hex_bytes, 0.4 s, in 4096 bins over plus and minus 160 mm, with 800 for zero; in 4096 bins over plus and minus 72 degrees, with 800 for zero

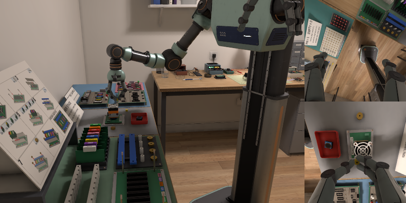R -181 405 1228, 0 100 0, -100 0 -10, 3, tips 0 -10 146, 12 11 147, -12 10 147. L 271 31 625, 0 100 0, -48 0 88, 126, tips 0 75 145, 12 -74 147, -12 -74 147. Base. Camera 526, 0 33 94, 100 0 0

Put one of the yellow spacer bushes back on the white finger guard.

8007FE86A800800800FFF800800800800800800800800800800800800800800800000800800800800800800800800800800800800
